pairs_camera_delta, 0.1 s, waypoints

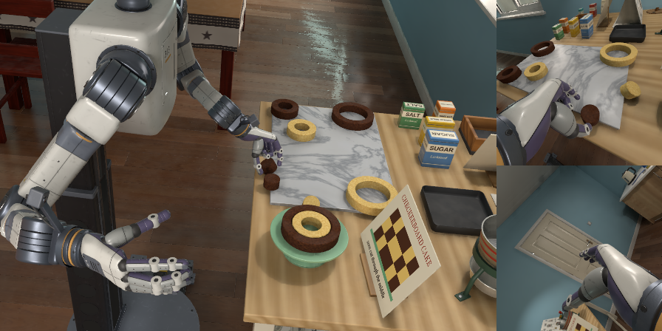R -116 114 833, 94 -28 21, 34 57 -75, 96, tips 15 -12 123, 21 106 124, 4 106 125, -13 107 122, -28 104 102. L 64 2 1615, 20 94 28, -77 33 -55, 38, tips 15 -10 124, 15 -83 125, 6 -43 74, -10 -40 67, -21 -39 60. Base. Camera 1874, 8 -80 -60

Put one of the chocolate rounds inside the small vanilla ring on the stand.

R: position x=+0 y=+0 z=+0 | L: position x=+8 y=+11 z=-1 rotation rx=-1.4 ry=+1.1 rz=-0.6 grip=+1 thumb thumb_x=-1 thumb_y=+0 thumb_z=+0 index index_x=+0 index_y=-1 index_z=+0 middle middle_x=+0 middle_y=+0 middle_z=+1 ring ring_x=+0 ring_y=+0 ring_z=-1 little little_x=+0 little_y=+1 little_z=+0 | base forward=+0 left=+0 turn_left=+0.0
